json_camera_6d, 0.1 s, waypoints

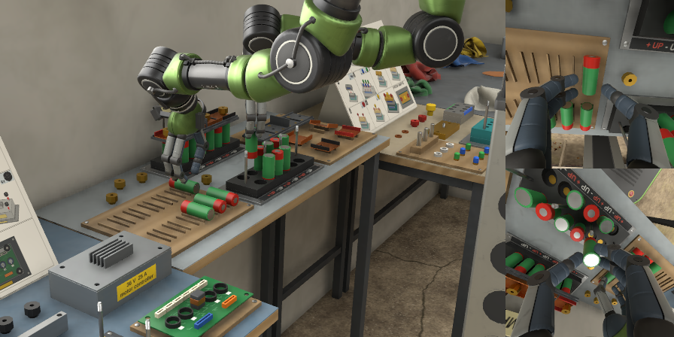R 0 -85 1545, -3 93 37, 14 37 -92, 16, tips 0 -17 145, 12 15 146, -12 18 147. L -136 6 1505, -2 93 37, 56 -29 77, 33, tips 0 26 145, 12 -25 147, -12 -25 147. Base. Camera 1463, 2 -93 -37
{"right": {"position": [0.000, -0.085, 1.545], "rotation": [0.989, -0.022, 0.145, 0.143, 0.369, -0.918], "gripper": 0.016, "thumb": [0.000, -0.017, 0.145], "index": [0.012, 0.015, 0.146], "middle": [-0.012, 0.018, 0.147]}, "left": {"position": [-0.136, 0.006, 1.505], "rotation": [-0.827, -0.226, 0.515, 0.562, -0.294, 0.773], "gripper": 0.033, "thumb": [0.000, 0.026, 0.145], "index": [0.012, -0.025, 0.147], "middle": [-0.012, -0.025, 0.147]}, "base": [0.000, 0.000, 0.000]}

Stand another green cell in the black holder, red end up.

{"right": {"position": [0.000, -0.081, 1.546], "rotation": [0.989, -0.022, 0.145, 0.143, 0.369, -0.918], "gripper": 0.002, "thumb": [0.000, -0.006, 0.141], "index": [0.012, 0.007, 0.143], "middle": [-0.012, 0.007, 0.143]}, "left": {"position": [-0.136, 0.005, 1.505], "rotation": [-0.827, -0.227, 0.515, 0.562, -0.294, 0.773], "gripper": 0.033, "thumb": [0.000, 0.026, 0.145], "index": [0.012, -0.024, 0.147], "middle": [-0.012, -0.024, 0.147]}, "base": [0.000, 0.000, 0.000]}
